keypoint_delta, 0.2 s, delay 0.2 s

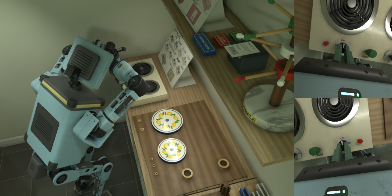R -207 1308 1442, 33 94 8, 24 0 -97, 10. L -259 1308 1650, 33 94 8, 25 -1 -97, 10. Base. Camera 1420, -4 70 71, 100 6 0

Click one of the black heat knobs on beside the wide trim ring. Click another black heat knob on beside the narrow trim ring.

R500505500503500490498500510 L500507499496499513501499492 B500500500
